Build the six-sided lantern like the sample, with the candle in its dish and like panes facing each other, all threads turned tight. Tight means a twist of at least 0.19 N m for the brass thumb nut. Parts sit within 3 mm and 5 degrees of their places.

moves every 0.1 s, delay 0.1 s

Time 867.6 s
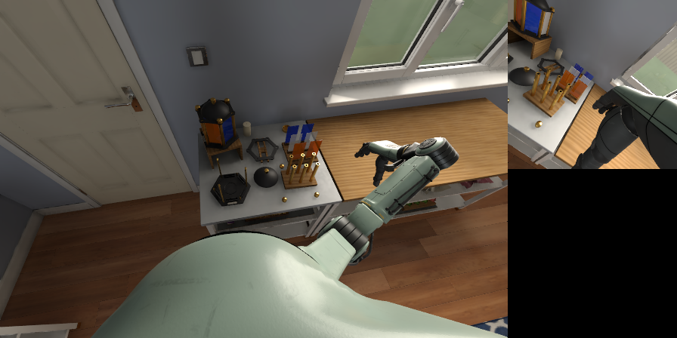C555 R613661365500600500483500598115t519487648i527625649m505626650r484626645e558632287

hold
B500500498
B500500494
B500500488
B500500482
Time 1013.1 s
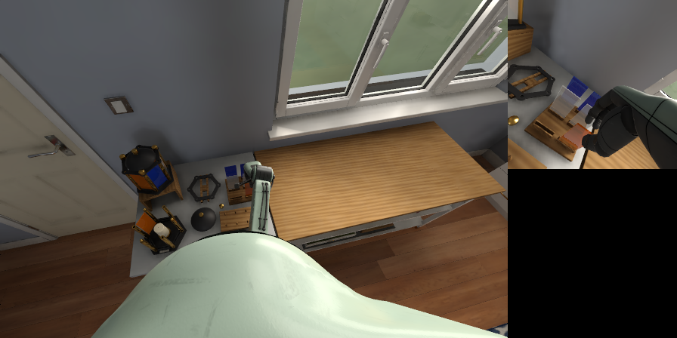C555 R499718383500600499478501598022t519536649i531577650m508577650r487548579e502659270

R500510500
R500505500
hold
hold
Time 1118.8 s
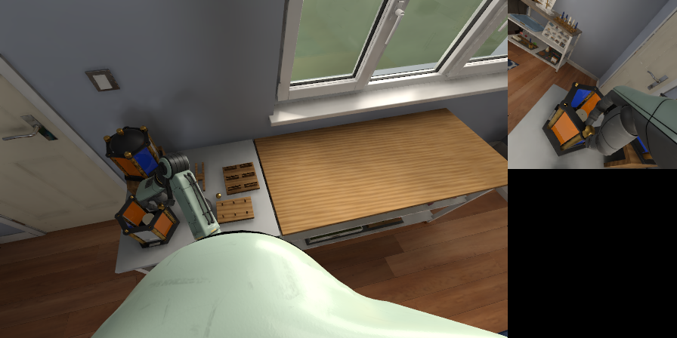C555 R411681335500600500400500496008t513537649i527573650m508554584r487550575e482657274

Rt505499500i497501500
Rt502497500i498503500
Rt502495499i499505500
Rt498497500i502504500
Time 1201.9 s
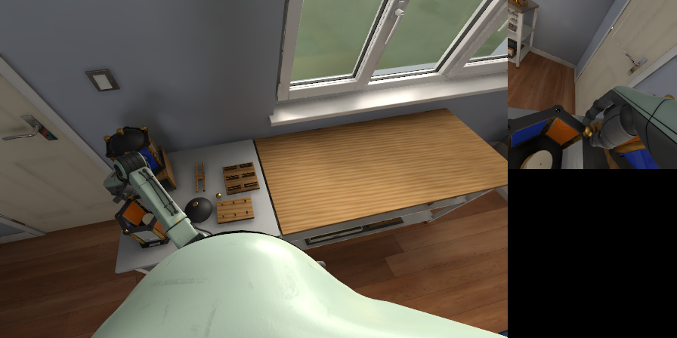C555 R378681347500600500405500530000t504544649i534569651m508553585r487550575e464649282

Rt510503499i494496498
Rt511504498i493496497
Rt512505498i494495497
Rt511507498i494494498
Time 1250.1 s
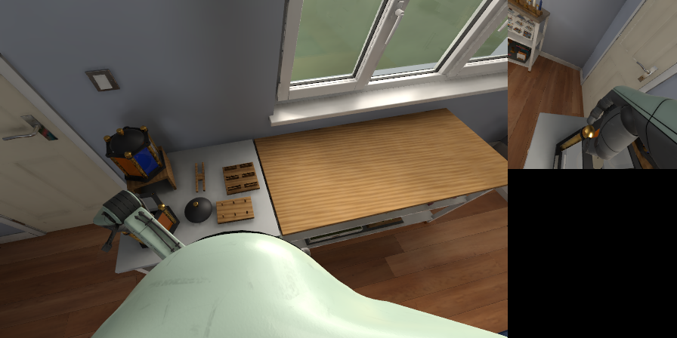C555 R384681313500600500405500530015t512531649i529578650m508554584r487550574e477659261

Rt494509499i506492499
Rt502510499i499491498
Rt507510499i494490498
Rt509506500
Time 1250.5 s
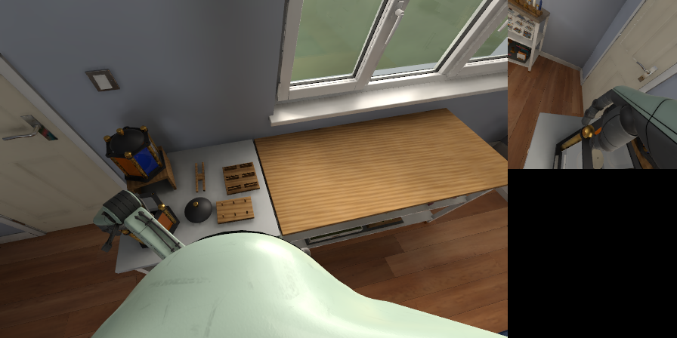C555 R384681313500600500405500530000t504542649i536567649m508554584r487550574e477659261

Ri496495499
Rt508504500i496496498
Rt509504499i495496497
Rt511504498i494496497
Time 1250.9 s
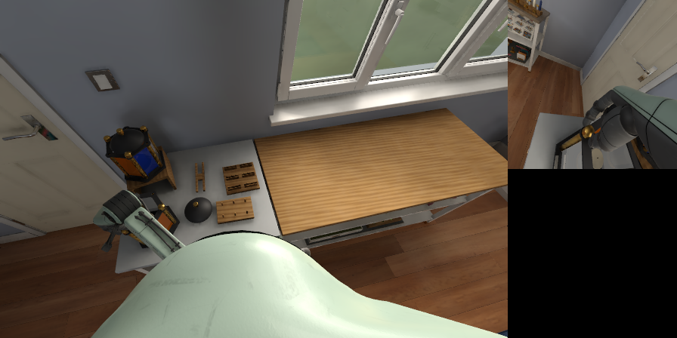C555 R384681313500600500405500530001t506541649i534568650m508554584r487550574e477659261

Rt512504498i493496497
Rt512505498i493495498
Rt511507498i494494498
Rt509508498i495493498
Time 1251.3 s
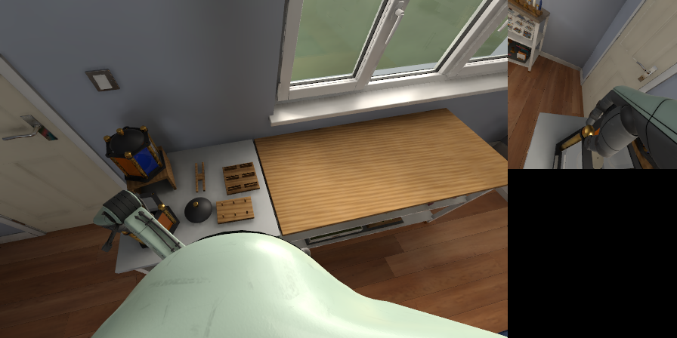C555 R384681313500600500405500530009t516535649i525573650m508554584r487550574e477659260

Rt504500500i496501500
Rt502497500i498503500
Rt502495500i500505500
R500500500t499497500i503504500
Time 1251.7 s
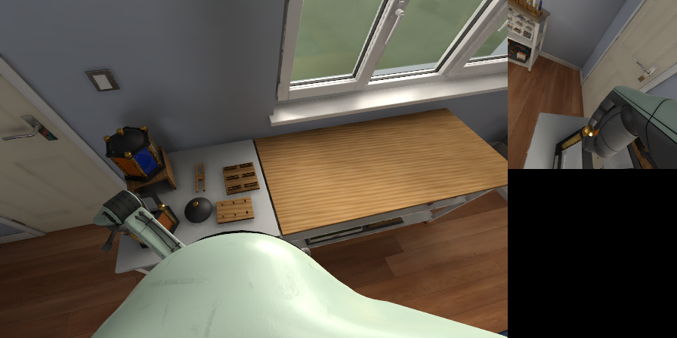C555 R384681313500600500405500530013t519533649i521576650m508554585r487550574e477659261

Rt492500500i509501500
Rt485505500i513496500
Rt484508500i514492500
Rt491509500i509492500
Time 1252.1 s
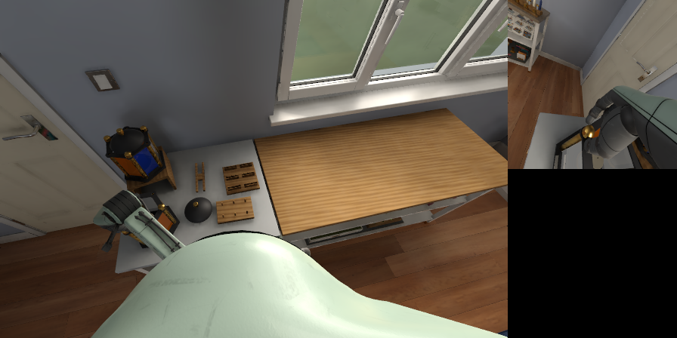C555 R384681313500600500405500530013t509533649i532576650m508554584r487550574e477659261

Rt499509499i502492499
Rt506510499i496491498
Rt508509499i494490498
Rt508505500i496494499
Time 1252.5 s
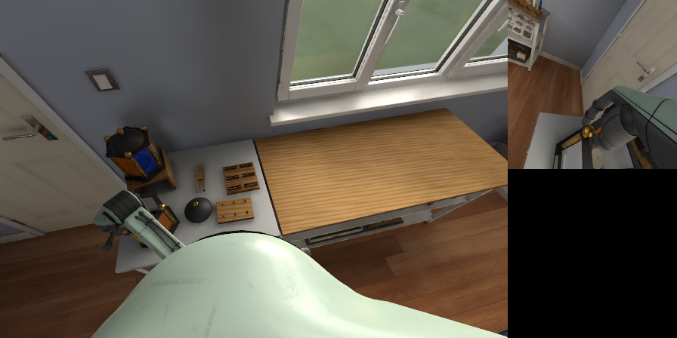C555 R384681313500600500405500530000t505542649i536567650m508554584r487550574e477659261

Rt508504500i496495498
Rt509503499i495496497
Rt510503499i494496497
Rt511504498i493496497
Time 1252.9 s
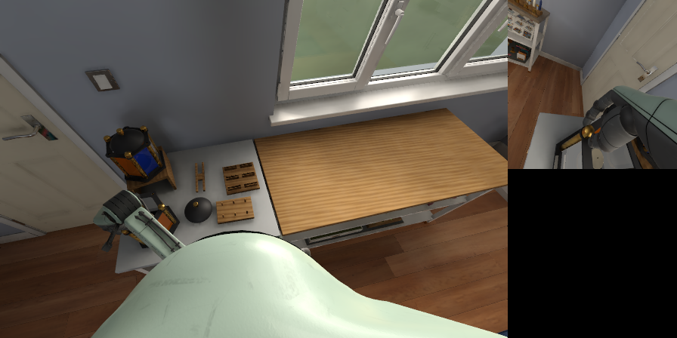C555 R384681313500600500405500530002t507540649i533569650m508554584r487550574e477659261

Rt512505499i493495498
Rt512506498i493495498
Rt511508498i494493498
Rt509509498
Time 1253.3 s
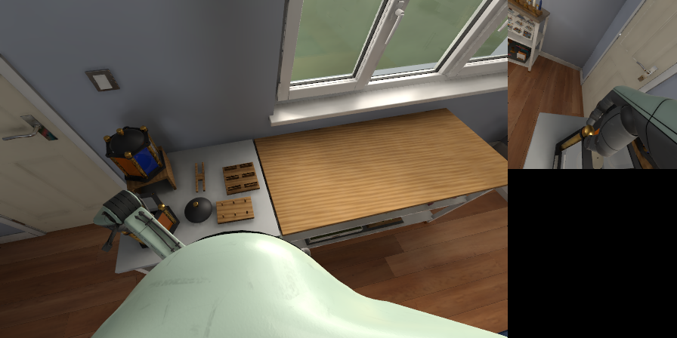C555 R384681313500600500405500530009t516535649i524573650m508554584r487550574e477659260

Rt503499500i498502500
Rt502496500i500505500
Rt500496500i501505500
Rt494498500i506503500
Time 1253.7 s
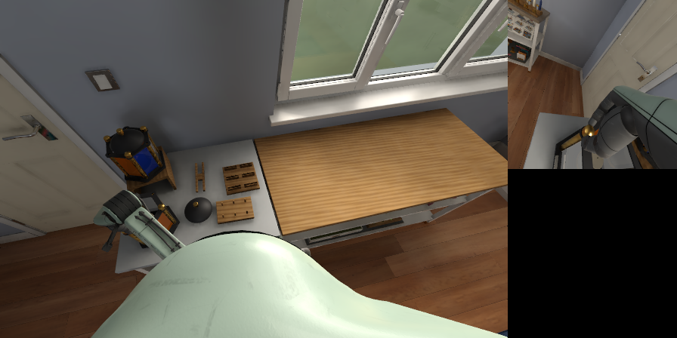C555 R384681313500600500405500530014t520533649i521576650m508554584r487550574e477659261

Rt487502500i512498500
Rt484507500i515493500
Rt488509499i511491499
Rt496509499i504492499
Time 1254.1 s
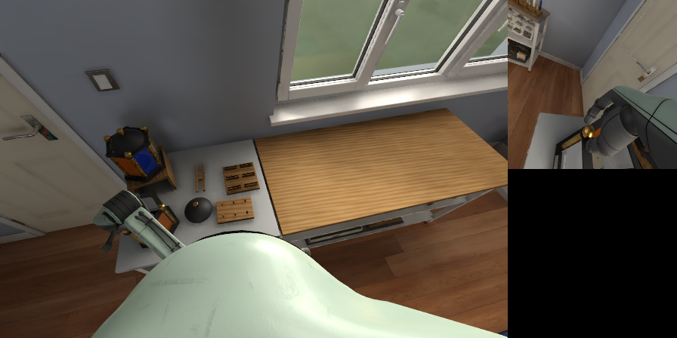C555 R384681313500600500405500530010t506535649i535574650m508554584r487550574e477659261

Rt503509499i497491498
Rt507509499i494491498
Rt508506500
Rt508505500i496495499
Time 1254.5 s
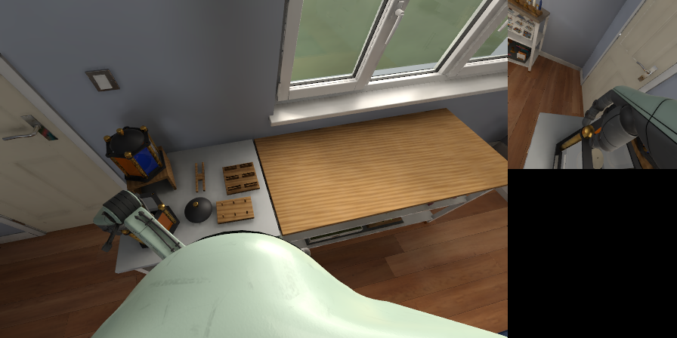C555 R384681313500600500405500530000t505542648i535567650m508554584r487550574e477659261

Rt509504500i496496498
Rt510504499i495496498
Rt511504499i494496498
Rt511505498i493495497
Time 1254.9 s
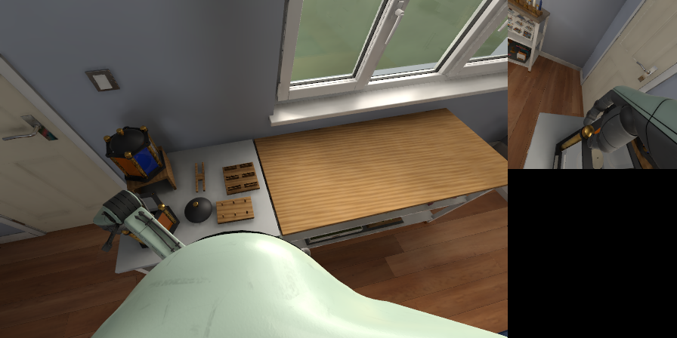C555 R384681313500600500405500530004t508539649i532570650m508554584r487550574e477659261

Rt511506498i493495497
Rt511507498i494494498
Rt510508498i496493498
Rt505499500i497501500
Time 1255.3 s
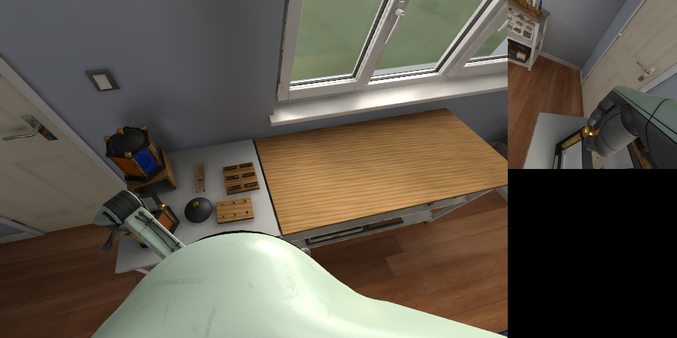C555 R384681313500600500405500530009t517535649i523574650m508554584r487550574e477659260

Rt503497500i499504500
Rt501496500i500505500
Rt497497500i504503500
Rt490500500i510500500
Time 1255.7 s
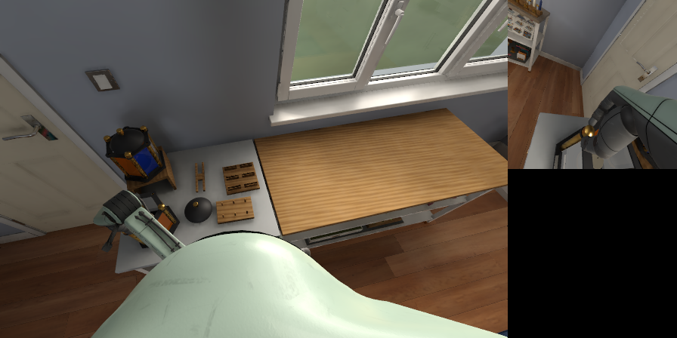C555 R384681313500600500405500530016t519531649i522578650m508554584r487550574e477659261

Rt484505500i514495500
Rt485508500i514492500
Rt492509499i507492499
Rt501510499i500491499
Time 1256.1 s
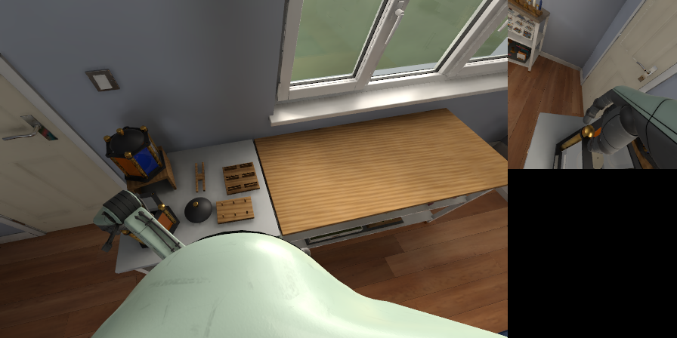C555 R384681313500600500405500530008t503536649i538572650m508554584r487550574e477659261

Rt507510499i495491498
Rt508509499i494491498
Rt508505500i496495499
Rt508504500i496496498
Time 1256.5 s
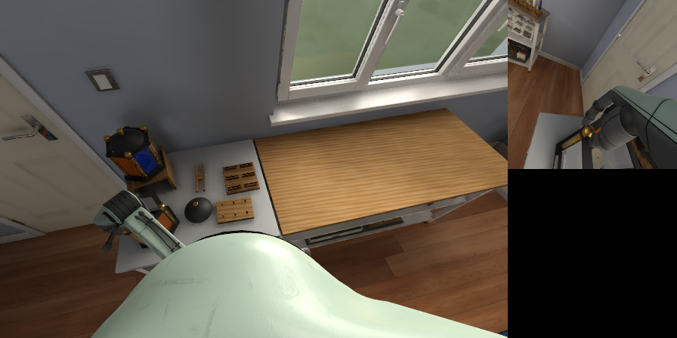C555 R384681313500600500405500530000t505542649i535567650m508554584r487550574e477659261

Rt509503500i495496498
Rt511504499i494496498
Rt511504498i493496497
Rt512505498i493495497
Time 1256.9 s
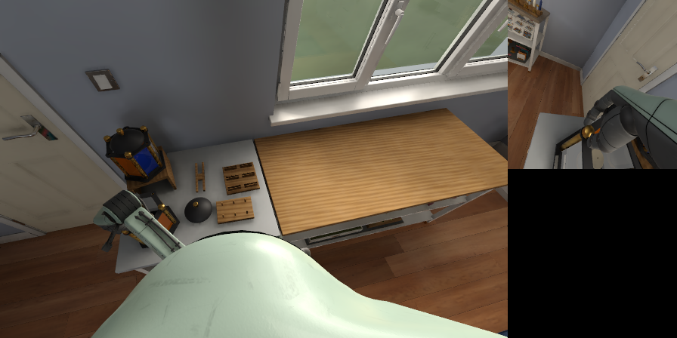C555 R384681313500600500405500530004t509539649i531570650m508554584r487550574e477659261

Rt511507498i493494498
Rt510508498i495493498
Rt508509498
Rt503498499i498503499
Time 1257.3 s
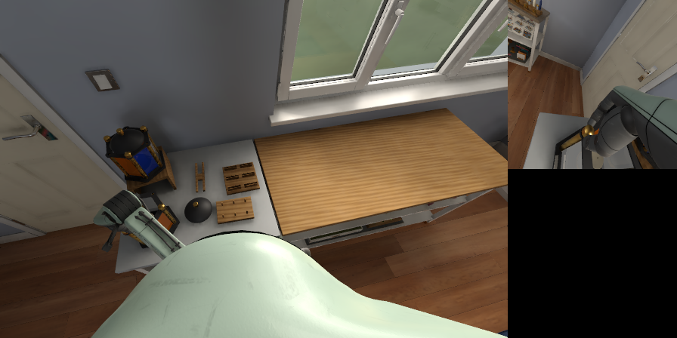C555 R384681313500600500405500530010t518535649i522574650m508554584r487550574e477659261

Rt502495500i500505500
Rt500496500i502505500
Rt493499500i507502500
Rt486503500i512497500
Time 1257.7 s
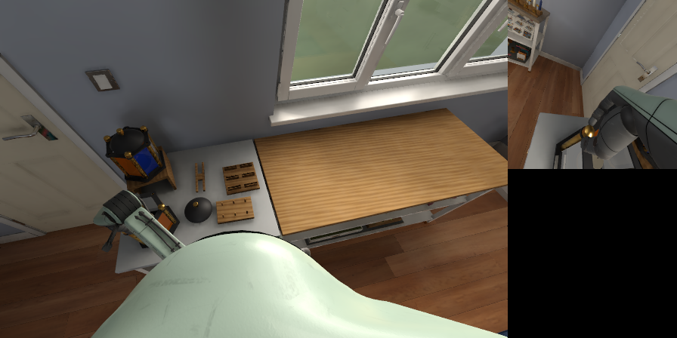C555 R384681313500600500405500530016t519531649i522578650m508554584r487550574e477659261

Rt484508500i515493500
Rt489509500i510492500
Rt497509499i503492499
Rt505510499i496491498
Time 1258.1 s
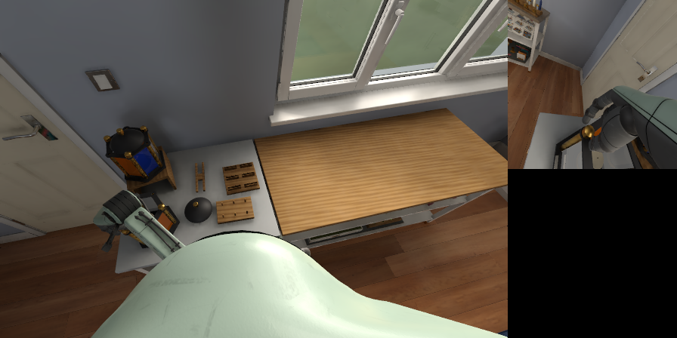C555 R384681313500600500405500530003t502540649i538570650m508554584r487550574e477659261

Rt508509499i494490498
Rt508505500i495494499
Rt508504500
Rt509504500i496496498
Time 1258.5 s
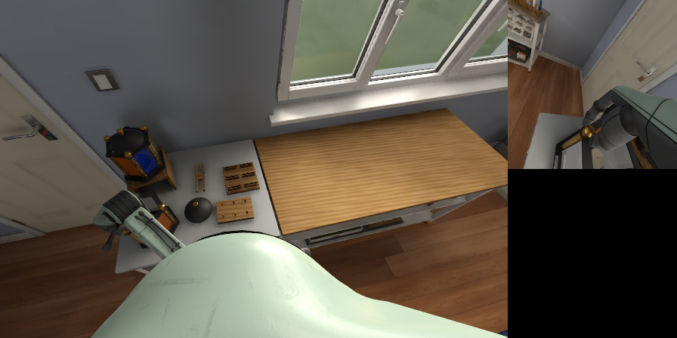C555 R384681313500600500405500530000t505542649i534568650m508554584r487550574e477659261

Rt510504499i495496497
Rt511504498i494496497
Rt512505498i493495497
Rt511506498i493494498
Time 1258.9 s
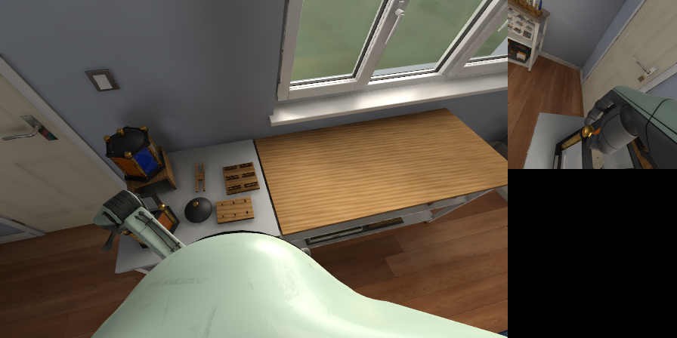C555 R384681313500600500405500530006t510538649i530571650m508554584r487550574e477659261

Rt511507498i494494498
hold
Rt505499500i498502500
Rt503496500i499505500
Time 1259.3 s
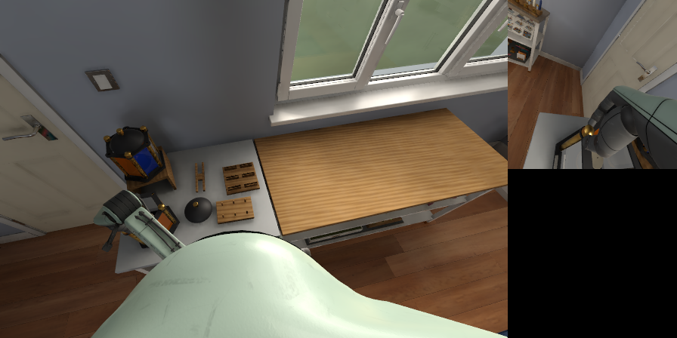C555 R384681313500600500405500530010t518535649i522574650m508554584r487550574e477659260

Rt501496500i500505500
Rt496498500i505503500
Rt489501500i511499500
Rt484506500i514494500
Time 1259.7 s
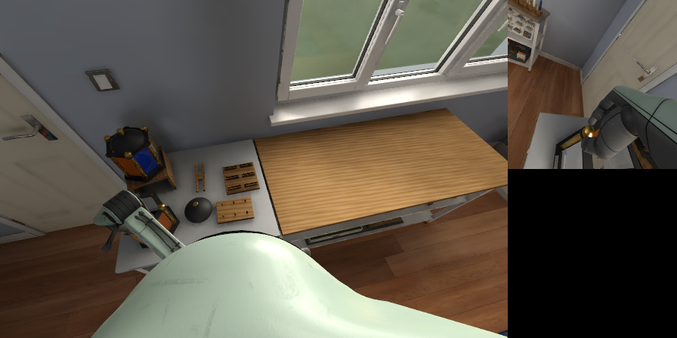C555 R384681313500600500405500530016t515531649i527578650m508554584r487550574e477659261

Rt486508500i513492500
R500500500t494509499i506492499
Rt502510499i499491498
Rt507510499i494490498
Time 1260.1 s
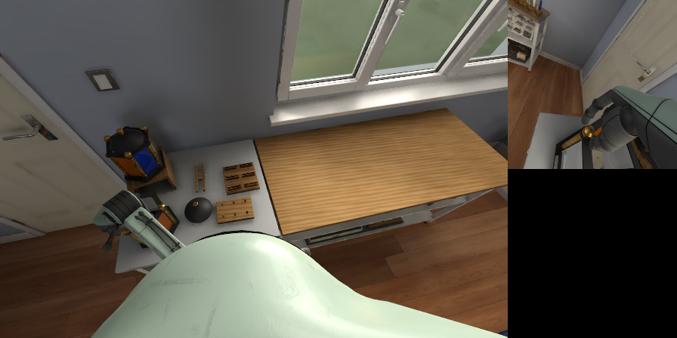C555 R384681313500600500405500530003t503540649i538570650m508554584r487550574e477659261

Rt509506500
Ri496495499
Rt508504500i495496498
Rt509504499i495496498
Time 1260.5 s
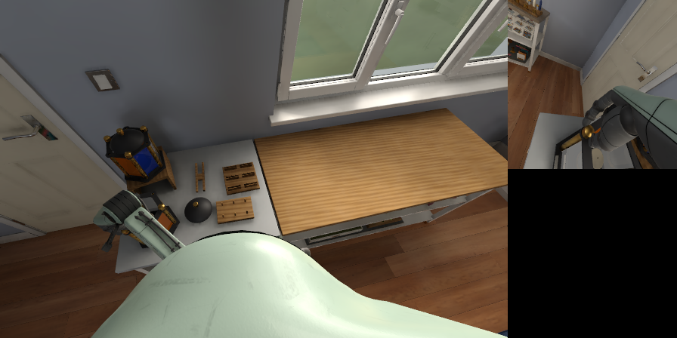C555 R384681313500600500405500530000t506541649i535567650m508554584r487550574e477659261

Rt511504498i494496497
Rt511505498i493496497
Rt512506498i493495497
Rt511507498i494494498
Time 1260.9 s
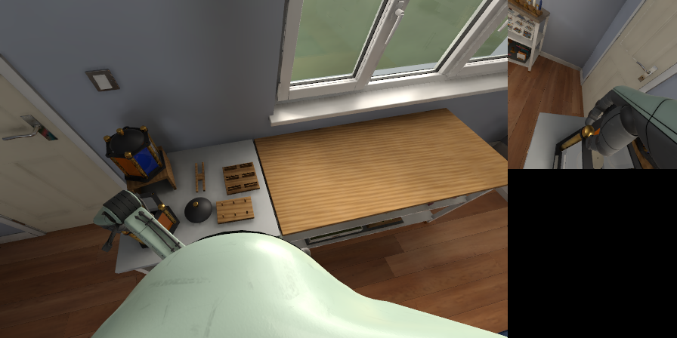C555 R384681313500600500405500530007t512537649i528572650m508554584r487550574e477659260

Rt510508498i496493498
Rt505500500i497501500
Rt502497500i498503500
Rt501496500i499505500
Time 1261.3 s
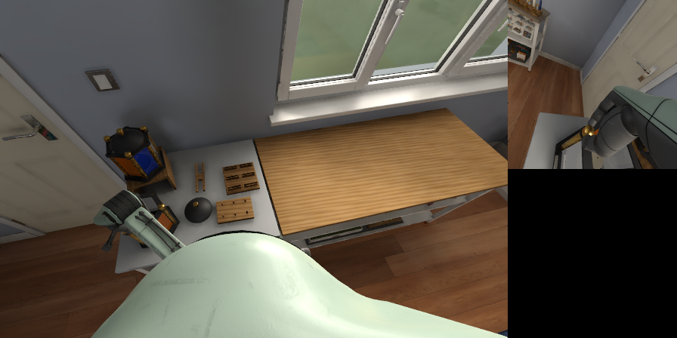C555 R384681313500600500405500530011t519534649i521575650m508554584r487550574e477659260

Rt498497500i502504500
Rt492500500i509501500
Rt486504500i514496500
Rt484508500i514492500
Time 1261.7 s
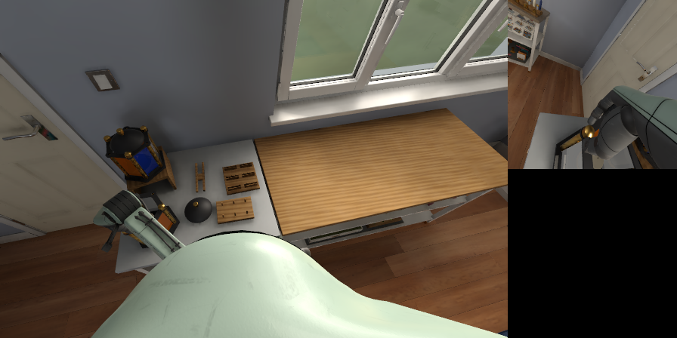C555 R384681313500600500405500530015t515531649i527578650m508554584r487550574e477659261

Rt490509500i508492500
Rt499509499i501492499
Rt506510499i496491498
Rt508509499i495491498
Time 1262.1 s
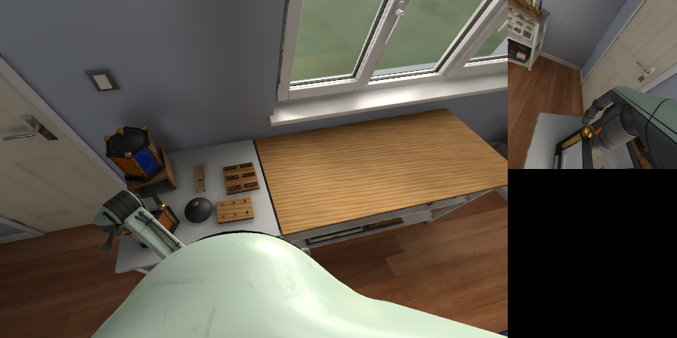C555 R384681313500600500405500530000t503541649i537568650m508554584r487550574e477659261

Rt508505500i496494499
Rt508504499i496495498
Rt509504499i495496497
Rt510504499i494496497
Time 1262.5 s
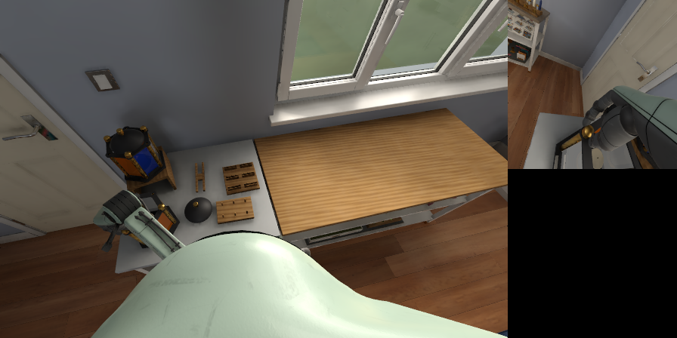C555 R384681313500600500405500530001t506541649i534568650m508554584r487550574e477659261

Rt511504499i493496498
Rt512505498i493495498
Rt512506498i494494498
Rt511507498i495493498
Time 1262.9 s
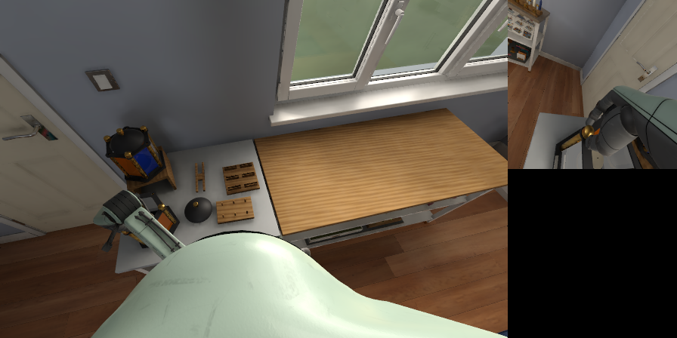C555 R384681313500600500405500530008t513536649i526572650m508554584r487550574e477659261

Rt509509498
Rt504499500i498503500
Rt502496500i499505500
Rt500496500i501505500
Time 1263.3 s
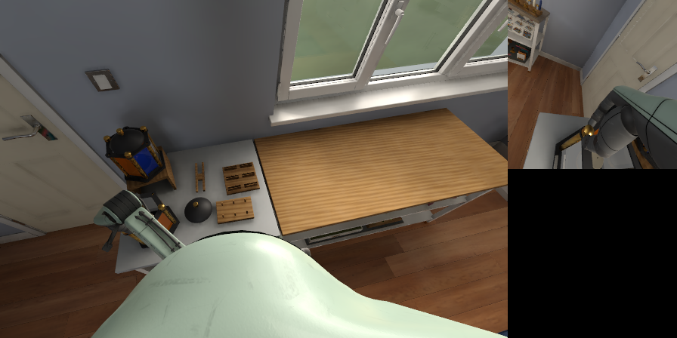C555 R384681313500600500405500530011t519534649i521575650m508554584r487550574e477659260

Rt494498500i505503500
Rt488502500i512498500
Rt484507500i515493500
Rt488509499i512491499
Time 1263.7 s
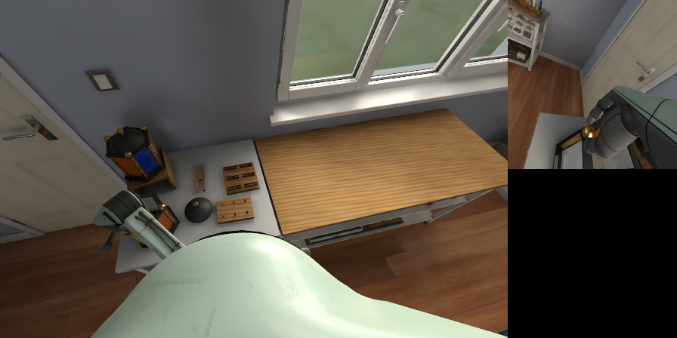C555 R384681313500600500405500530014t511532649i530577651m508554584r487550574e477659261

Rt495509499i504492499
Rt503509499i497491498
Rt507509500i494491498
Rt508506500
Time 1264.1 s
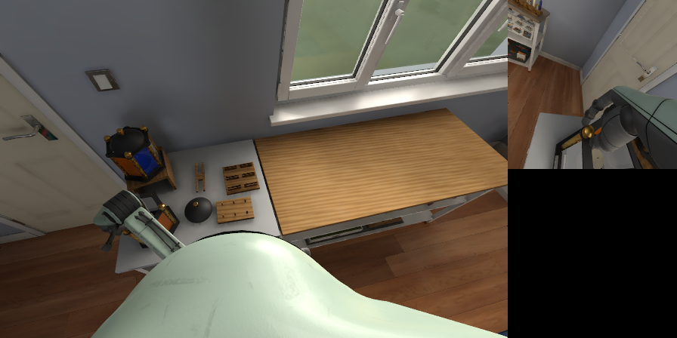C555 R384681313500600500405500530000t504542649i536567649m508554584r487550574e477659261

Rt508505500i496495499
Rt509504499i496496498
Rt510504499i495496498
Rt511504498i494496497
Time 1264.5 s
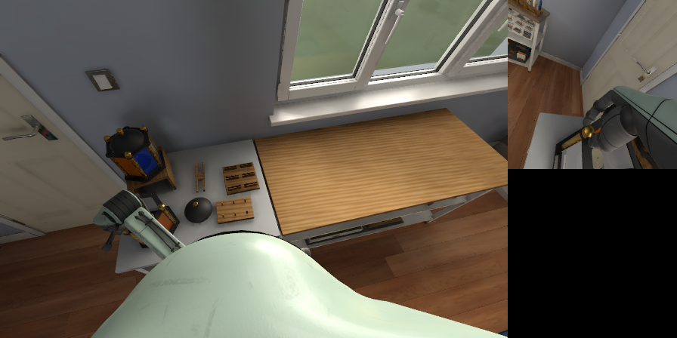C555 R384681313500600500405500530002t507540649i533568650m508554584r487550574e477659261

Rt511505498i493496497
Rt512506498i493495497
Rt512507498i494494498
Ri496493498
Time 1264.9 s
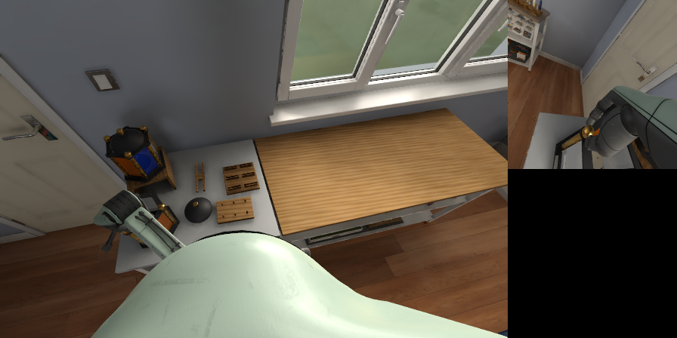C555 R384681313500600500405500530008t514536649i525573650m508554584r487550574e477659260

Rt505499500i497501500
Rt502497500i498504500
Rt501496500i499505500
Rt497497500i503503500
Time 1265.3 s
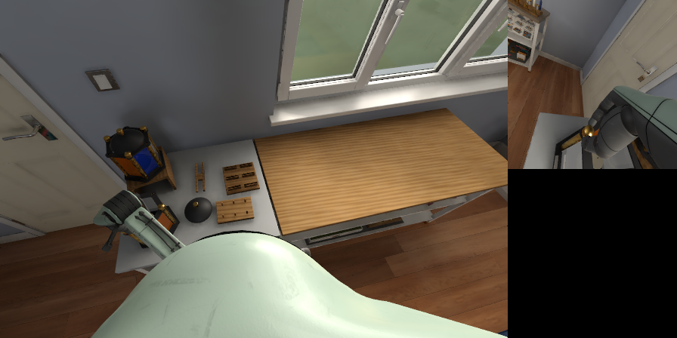C555 R384681313500600500405500530013t519533649i521576650m508554584r487550574e477659261

Rt490500500i510500500
Rt485505500i515495500
Rt485509500i514492500
Rt492509500i507492500
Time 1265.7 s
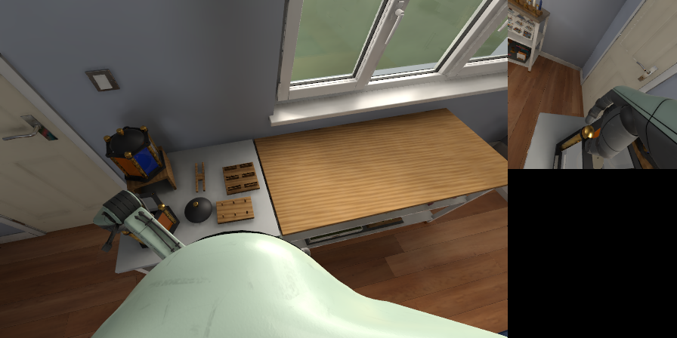C555 R384681313500600500405500530010t505535649i536574650m508554584r487550574e477659261

Rt501509500i500492499
Rt507510499i495491498
Rt508509499i495491498
Rt508505500i496495499
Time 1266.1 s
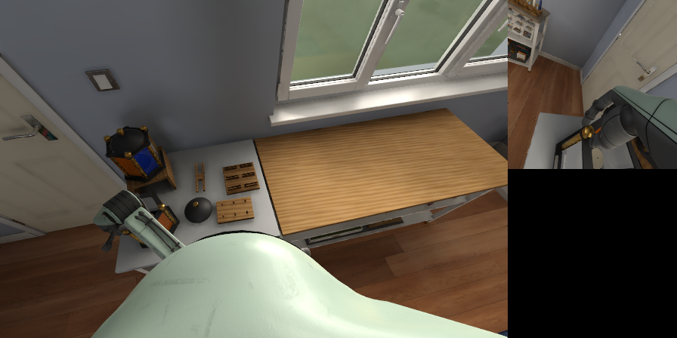C555 R384681313500600500405500530000t505542649i536567650m508554584r487550574e477659261

Rt508504499i495495498
Rt509503499i494496498
Rt510504498i494496497
Rt511505498i494496497
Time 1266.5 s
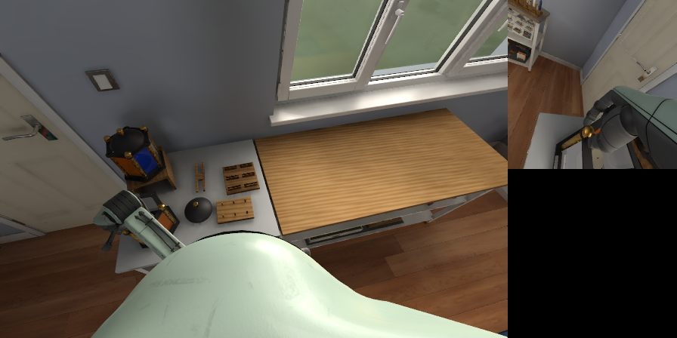C555 R384681313500600500405500530003t508539649i532569650m508554584r487550574e477659261

Rt512506498i494495497
Rt512507498i494494498
Rt510508498i495493498
Rt508509498
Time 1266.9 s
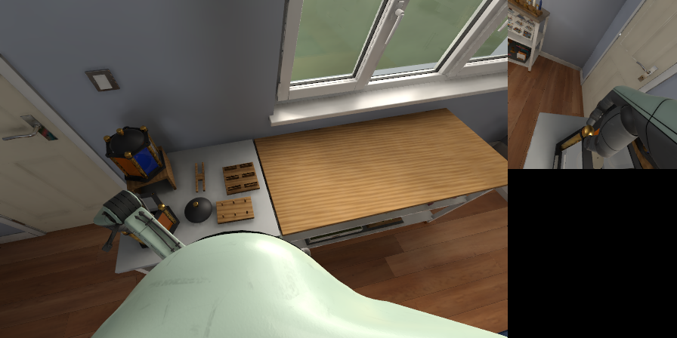C555 R384681313500600500405500530009t516535649i524573650m508554584r487550574e477659260

Rt503498500i498503500
Rt502495500i499505500
Rt499496500i501505500
Rt493499500i507502500
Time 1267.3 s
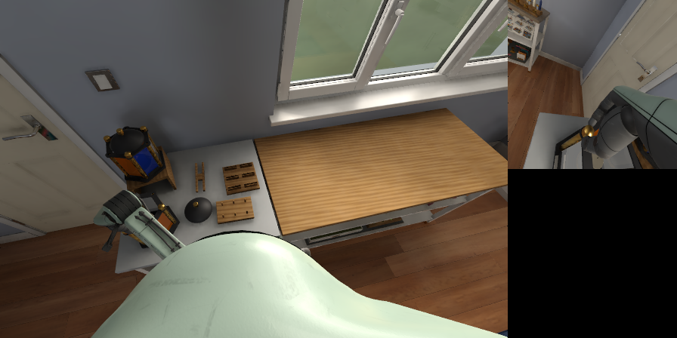C555 R384681313500600500405500530015t519531649i521578650m508554584r487550574e477659261

Rt487504500i513497500
Rt485508500i515493500
Rt489509500i510492500
Rt497509499i503492499
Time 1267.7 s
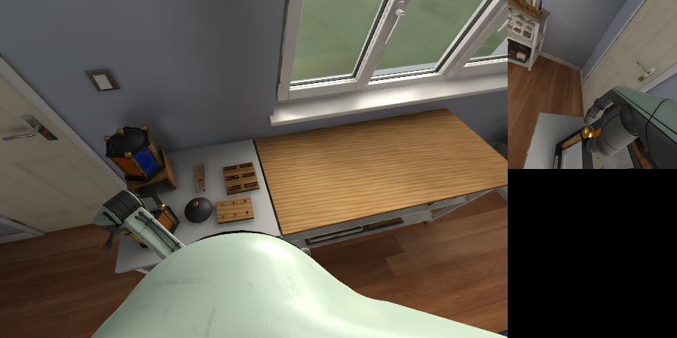C555 R384681313500600500405500530009t505536649i536574650m508554584r487550574e477659261

Rt504509499i496491498
Rt508509499i494490498
Rt508505500i495494499
Rt508504500i496495498
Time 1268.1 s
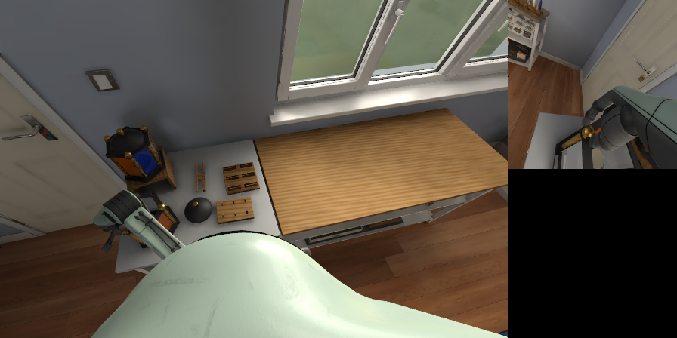C555 R384681313500600500405500530000t505542649i535567650m508554584r487550574e477659261

Rt509504500i496496498
R500501500t510504499i495496497
Rt511504498i494496497
Rt512505498i493495497
